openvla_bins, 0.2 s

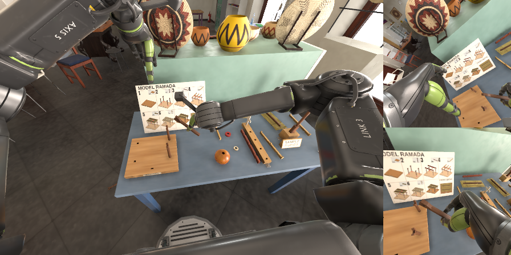R -6 -2 558, -44 53 73, 41 -60 68, 4, tips 15 32 124, 16 57 126, 6 45 63, -10 42 56, -21 39 53. L -129 -186 416, 0 67 74, 14 73 -67, 96, tips 15 12 123, 21 -106 124, 4 -106 125, -13 -107 122, -28 -104 102. Base. Head -8 48. Camera 1419, 0 -67 -74

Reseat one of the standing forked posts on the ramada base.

127 127 126 128 128 128 0 128 128 128 128 128 128 128 128 128 128 128 128 128 128 128 127 128 128 128 128 128 255 128 128 128 128 128 128 128 128 128 128 128 128 128 128 128 128 128 128 128 128
